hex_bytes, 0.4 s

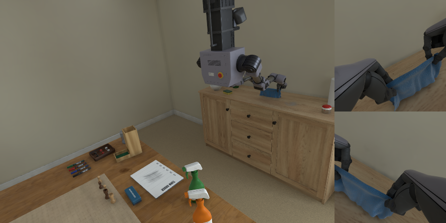R 985 800 2012, -7 95 31, 71 -17 68, 0, tips 14 37 124, 21 49 125, 5 48 124, -12 43 56, -28 40 51. L 880 801 2128, 28 95 -13, -83 17 -54, 0, tips 15 -35 124, 21 -49 125, 5 -46 123, -12 -43 56, -28 -40 51. Base. Camera 1737, -6 39 92, 99 16 0

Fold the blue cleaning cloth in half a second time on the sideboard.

8337457625FE98874FFF58008008008017F18048008008008008008008008008008378C3772A279B68B6FFF8008008008018137EB800800800800800800800800800800800800
